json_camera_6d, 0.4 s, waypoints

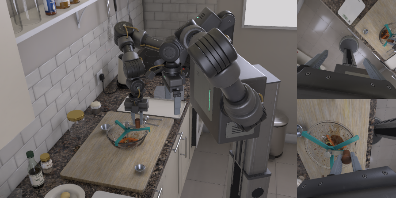R -54 112 1659, 4 88 48, 99 3 -14, 26. L 86 15 1211, 5 87 48, -21 -46 86, 110. Base. Camera 1063, -5 -88 -48
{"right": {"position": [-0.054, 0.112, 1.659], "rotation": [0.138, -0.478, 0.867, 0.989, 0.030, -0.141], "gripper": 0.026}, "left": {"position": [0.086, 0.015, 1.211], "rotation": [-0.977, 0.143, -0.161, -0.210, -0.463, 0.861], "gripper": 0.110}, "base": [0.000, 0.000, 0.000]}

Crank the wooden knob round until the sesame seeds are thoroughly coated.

{"right": {"position": [-0.067, 0.084, 1.714], "rotation": [0.140, -0.483, 0.865, 0.989, 0.028, -0.145], "gripper": 0.000}, "left": {"position": [0.086, 0.014, 1.212], "rotation": [-0.977, 0.142, -0.161, -0.210, -0.462, 0.862], "gripper": 0.110}, "base": [0.000, 0.000, 0.000]}
